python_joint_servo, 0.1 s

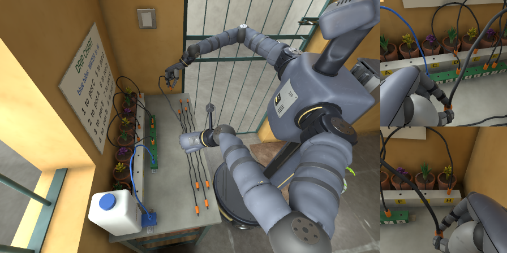R joints 93 55 -102 94 79 -37 61, 637 -214 169, 2 49 -87, 99 -11 -4, 2, tips 16 35 124, 16 58 126, 7 45 62, -10 43 56, -22 42 51. L joints 98 62 -111 133 41 -53 125, 486 145 168, 13 -58 -80, -92 -36 11, 1, tips 15 -35 124, 16 -58 126, 7 -45 62, -10 -43 56, -22 -42 51. Torso joints 661. Base. Camera 445 585 751, 5 -66 -75, -99 -14 6
right.servo_j([1.625, 0.959, -1.784, 1.633, 1.384, -0.654, 1.072])
right.gripper.move(0.002)
right.move_thumb(0.016, 0.035, 0.124)
right.move_index(0.016, 0.058, 0.126)
right.move_middle(0.007, 0.045, 0.062)
right.move_ring(-0.010, 0.043, 0.056)
right.move_little(-0.022, 0.042, 0.051)
left.servo_j([1.717, 1.088, -1.941, 2.317, 0.715, -0.932, 2.181])
left.gripper.move(0.001)
left.move_thumb(0.015, -0.035, 0.124)
left.move_index(0.016, -0.058, 0.126)
left.move_middle(0.007, -0.045, 0.062)
left.move_ring(-0.010, -0.043, 0.056)
left.move_little(-0.022, -0.042, 0.051)
torso.move(0.661)
base.move(0.000, 0.000, 0.000)

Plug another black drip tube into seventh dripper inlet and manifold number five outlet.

right.servo_j([1.615, 0.878, -1.760, 1.551, 1.419, -0.651, 1.170])
right.gripper.move(0.000)
right.move_thumb(0.018, 0.049, 0.119)
right.move_index(0.018, 0.043, 0.121)
right.move_middle(0.007, 0.045, 0.063)
right.move_ring(-0.010, 0.042, 0.056)
right.move_little(-0.021, 0.042, 0.051)
left.servo_j([1.668, 1.019, -1.887, 2.237, 0.686, -0.839, 2.259])
left.gripper.move(0.000)
left.move_thumb(0.018, -0.056, 0.116)
left.move_index(0.020, -0.036, 0.117)
left.move_little(-0.021, -0.041, 0.051)
